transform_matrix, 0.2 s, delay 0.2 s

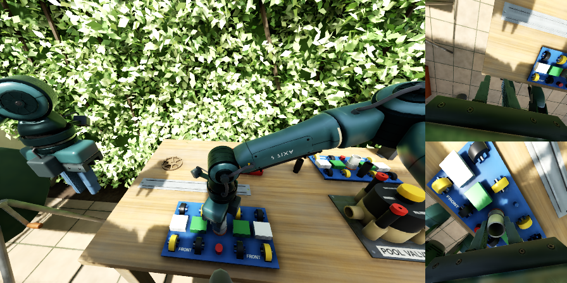R 340 -8 59, 0 0 -100, 91 -42 0, 33. L 330 310 193, -1 0 -100, -3 -100 0, 26. Base. Camera 119 4 462, 85 4 -53, 5 -100 0
right matrix: 0.422 0.907 0.001 0.340 0.907 -0.422 -0.003 -0.008 -0.002 0.002 -1.000 0.059; gripper: 0.033
left matrix: 0.999 -0.034 -0.008 0.330 -0.034 -0.999 0.003 0.310 -0.008 -0.003 -1.000 0.193; gripper: 0.026
base: 0.000 0.000 0.000

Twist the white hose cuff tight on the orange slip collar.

right matrix: 0.969 0.245 0.004 0.339 0.245 -0.969 -0.002 -0.006 0.003 0.003 -1.000 0.059; gripper: 0.029
left matrix: 0.999 -0.034 -0.007 0.330 -0.034 -0.999 0.003 0.310 -0.008 -0.003 -1.000 0.193
